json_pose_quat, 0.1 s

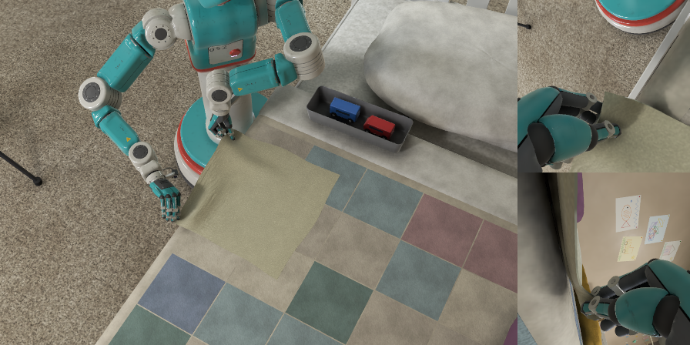R 517 -222 19, 79 -8 -61, 55 54 64, 0, tips 12 29 83, 15 34 83, 2 31 84, -8 29 80, -18 30 72. L 342 -44 20, 57 32 -76, 54 54 64, 0, tips 11 -35 81, 17 -43 83, 4 -40 82, -6 -28 37, -14 -27 34. Camera 1257 -161 1308, -52 10 -85, 26 97 -5
{"right": {"position": [0.517, -0.222, 0.019], "rotation": [0.406, 0.445, 0.778, 0.180], "gripper": 0.000, "thumb": [0.012, 0.029, 0.083], "index": [0.015, 0.034, 0.083], "middle": [0.002, 0.031, 0.084], "ring": [-0.008, 0.029, 0.080], "little": [-0.018, 0.030, 0.072]}, "left": {"position": [0.342, -0.044, 0.020], "rotation": [0.207, 0.387, 0.853, 0.282], "gripper": 0.000, "thumb": [0.011, -0.035, 0.081], "index": [0.017, -0.043, 0.083], "middle": [0.004, -0.040, 0.082], "ring": [-0.006, -0.028, 0.037], "little": [-0.014, -0.027, 0.034]}}

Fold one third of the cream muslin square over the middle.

{"right": {"position": [0.518, -0.222, 0.020], "thumb": [0.019, 0.071, 0.045], "index": [0.009, 0.007, 0.064], "middle": [0.005, 0.016, 0.074], "ring": [-0.008, 0.028, 0.080]}, "left": {"position": [0.343, -0.044, 0.021], "rotation": [0.207, 0.388, 0.853, 0.282], "thumb": [0.019, -0.071, 0.045], "index": [0.012, -0.020, 0.072], "middle": [0.003, -0.022, 0.069], "ring": [-0.007, -0.029, 0.036], "little": [-0.014, -0.027, 0.033]}}
